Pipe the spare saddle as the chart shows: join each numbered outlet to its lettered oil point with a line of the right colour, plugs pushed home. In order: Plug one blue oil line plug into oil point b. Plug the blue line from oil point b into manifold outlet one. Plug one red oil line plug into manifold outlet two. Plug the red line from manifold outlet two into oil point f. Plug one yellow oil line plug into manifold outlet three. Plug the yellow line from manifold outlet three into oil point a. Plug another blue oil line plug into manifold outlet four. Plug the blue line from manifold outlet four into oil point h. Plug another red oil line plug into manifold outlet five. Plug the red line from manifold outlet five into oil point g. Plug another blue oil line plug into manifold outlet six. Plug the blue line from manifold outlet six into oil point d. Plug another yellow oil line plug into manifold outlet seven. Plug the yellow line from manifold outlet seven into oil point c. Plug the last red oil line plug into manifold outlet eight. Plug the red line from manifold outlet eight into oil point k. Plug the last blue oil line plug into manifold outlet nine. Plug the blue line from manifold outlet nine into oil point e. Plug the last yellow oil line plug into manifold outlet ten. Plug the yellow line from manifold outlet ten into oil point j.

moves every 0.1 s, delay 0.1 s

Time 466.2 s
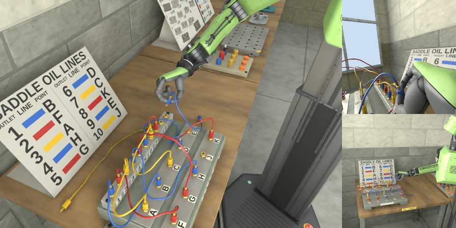C541 R501641418492567426408467479001t517535606i519558607m506545563r490543556e570596515

R490520501498523484500
R492517500498522485500
R493514499498520486500
R495511499498517488500
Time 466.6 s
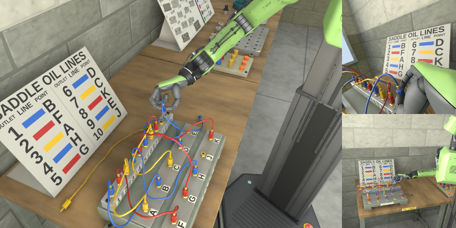C541 R497648419483567427401489512001t517535606i519558607m506545563r490543556e576607507

R496509499498513491500
R498505499499507495500
hold
hold
